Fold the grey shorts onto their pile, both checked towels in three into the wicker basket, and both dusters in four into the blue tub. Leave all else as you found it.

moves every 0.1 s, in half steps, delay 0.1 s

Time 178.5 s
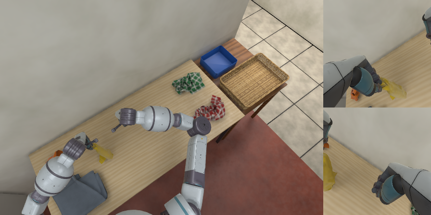C564 R428798362510599486443517581000t517559648i533561654m504566655e542790353 L377797326510599486556483419000t521454654i530436655m511439655e324778223

R502504502499498504500t499489502i500507501m499506501 L500496502500506502500
R505510505495498509500t500482502i500517502m500516501 L503492504501512504500
R507514509494496513500t501478502i499517500m500520501 L505486505503520506500
R508518511493494517500t502484501i499519499m501515499 L507482507503526508500
R508522511491494520500i499513498m501507499 L507480509503530510500
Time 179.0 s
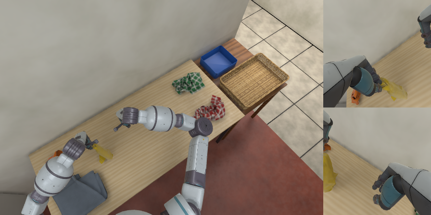C564 R429799363505599484441516579023t518535652i533577658m504581656e545793352 L377796326506599486550485415000t521454654i530436655m511439655e324777223

R508526511489494522500t501498500i498506498 L509480509503532510500
R506526511489494524500t501500501 L509482509505534507500e499490496
R506526511491494524500 L507484509505534507500
R503524508491494522500i499500500 L507484509503534510500
R501526508489492522500t501501500 L507488509503534510500
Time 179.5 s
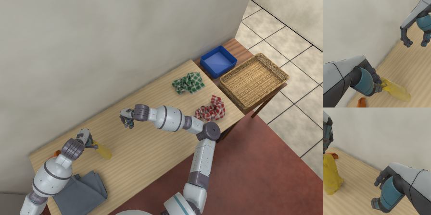C564 R430805366487596476434510574040t520528653i531588655m505588655e558800347 L378791329495599490523492403000t521454654i530436655m511439655e324775222

R501528508489492522500t502501500i499499499m501499499 L507490509505534507500
R503528508489494522500 L507492507505534507500
R501526506489494522500 L507492507505534507500
R501526506489494522500 L509494507505534505500
R499528504487492520500 L507496507505534505500e497506492
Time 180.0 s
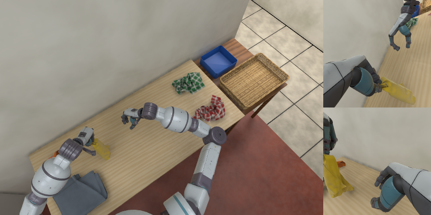C564 R430812367471589466428503569038t521529653i530587654m506587654e568808342 L380788331484599498492496400000t521454654i530436655m511439655e323776222

R495526505482492517500 L507498507505534505500e497504492
R490528503482490513500 L507496507505534505500
R486528500482490513500e495524495 L507498507505534505500
R483528496480490513500 L507496507505534505500
R481528493480490513500 L509498507505536505500
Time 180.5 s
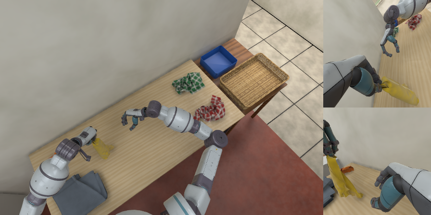C564 R427819367461578451422501563038t522529653i530587654m506587654e571814339 L382787334480598508462500408000t521454654i530436655m511438655e323778221

R478528489482490513500 L507498507505536505500
R476528489482492513500 L507498507505534505500
R472528488482492513500 L507498505505534505500
R472526488482490513500 L507500505505534505500
R472526486482490513500 L505500505505532505500
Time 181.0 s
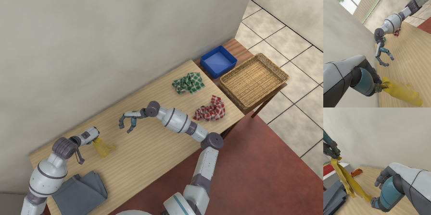C564 R421825364458564435417501556038t522529653i530587654m506587654e565824337 L384786336479596520434501424000t521454654i530437655m511438655e323782222

R474524486484492513500 L505500505505528505500
R480518489487496510500 L505500505503522504500e500502502
R487512492493496505500 L505498503502516502500
R493506495496498503500
hold
